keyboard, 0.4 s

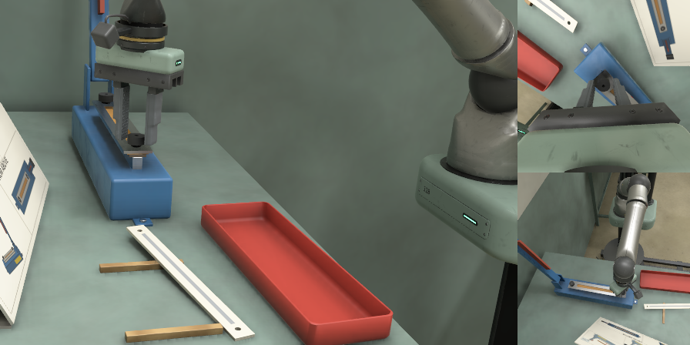R -141 313 1093, 0 100 0, -95 0 32, 34. Camera 422, 3 31 95, 100 -9 0

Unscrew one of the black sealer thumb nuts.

> f3 e21
